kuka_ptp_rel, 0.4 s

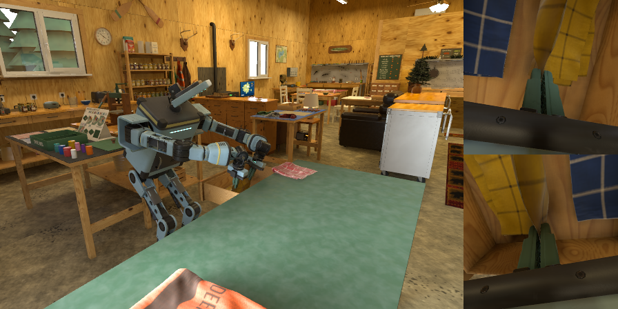R joints 112 -4 -92 52 97 -87 -34, 541 57 750, -24 7 -97, 97 0 -24, 3. L joints 94 38 -64 81 92 -92 -50, 542 203 751, -24 -35 -91, -97 1 25, 3. Torso joints 323. Base. Camera 1418 -1097 1374, -59 76 -29, 79 61 -2

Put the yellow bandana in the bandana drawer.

R: PTP_REL {A1 -2.99, A2 -4.13, A3 -0.62, A4 -10.57, A5 -2.14, A6 1.93, A7 -6.48}
R: GRIP(5.2)
L: PTP_REL {A1 -1.33, A2 -3.02, A3 -0.69, A4 -6.77, A5 -2.57, A6 2.66, A7 -5.06}
L: GRIP(0.2)
